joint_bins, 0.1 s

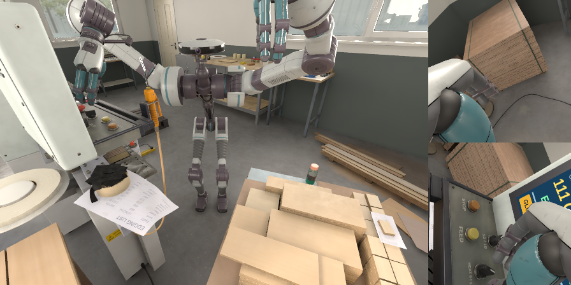R joints 18 135 39 109 101 -63 25, 694 -287 1272, 11 -34 -93, 95 30 1, 24, tips 22 36 153, 30 80 155, 5 80 154. L joints 156 41 -74 81 -96 102 -141, 763 237 1408, 0 0 -100, -100 0 0, 119, tips 21 14 152, 30 -130 154, 6 -130 154. Torso joints 330. Base. Camera 1265 162 1461, -85 -8 -52, -8 100 -3

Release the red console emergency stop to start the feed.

137 122 128 137 126 125 119 52 128 128 128 128 128 128 128 128 128 128 128 128 127 128 128 128 255 128 128 128 128 128 128 128 128 128 128 128 128 128
